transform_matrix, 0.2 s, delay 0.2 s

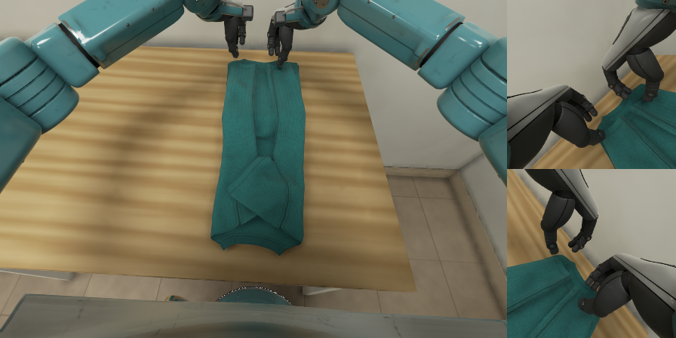R 707 -30 911, 0 13 -99, 94 34 4, 27, tips 15 26 124, 21 68 126, 4 68 125. L 711 68 932, 11 -11 -99, -98 15 -12, 28, tips 15 -25 125, 21 -68 125, 4 -68 125. Base. Camera 168 3 1267, 51 2 -86, 5 -100 0
right matrix: -0.346 0.938 -0.002 0.707 0.930 0.344 0.129 -0.030 0.122 0.043 -0.992 0.911; gripper: 0.027; thumb: 0.015 0.026 0.124; index: 0.021 0.068 0.126; middle: 0.004 0.068 0.125
left matrix: -0.164 -0.981 0.107 0.711 -0.983 0.153 -0.105 0.068 0.087 -0.122 -0.989 0.932; gripper: 0.028; thumb: 0.015 -0.025 0.125; index: 0.021 -0.068 0.125; middle: 0.004 -0.068 0.125
base: 0.000 0.000 0.000

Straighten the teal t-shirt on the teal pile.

right matrix: -0.243 0.970 0.007 0.698 0.967 0.241 0.088 -0.049 0.084 0.028 -0.996 0.914
left matrix: -0.191 -0.981 0.042 0.701 -0.979 0.187 -0.076 0.068 0.067 -0.056 -0.996 0.921
